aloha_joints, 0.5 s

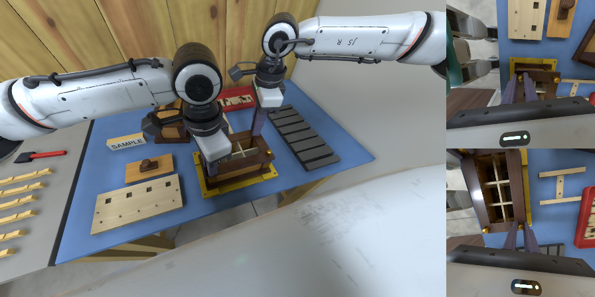R joints 105 53 -103 110 -82 86 163, 430 -238 976, 0 0 -100, 96 -28 0, 17. L joints 90 4 -84 102 91 -95 -162, 339 -55 976, 0 0 -100, 99 17 0, 17. Torso joints 379. Base. Head -19 54. Camera 140 -24 1339, 56 -19 -81, -32 -95 0
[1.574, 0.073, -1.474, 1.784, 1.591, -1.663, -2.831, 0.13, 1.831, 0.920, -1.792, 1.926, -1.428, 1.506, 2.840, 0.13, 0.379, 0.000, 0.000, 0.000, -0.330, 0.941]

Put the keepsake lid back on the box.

[1.583, 0.071, -1.462, 1.780, 1.607, -1.674, -2.787, 0.23, 1.837, 0.920, -1.782, 1.924, -1.420, 1.519, 2.793, 0.23, 0.379, 0.000, 0.000, 0.000, -0.329, 0.941]
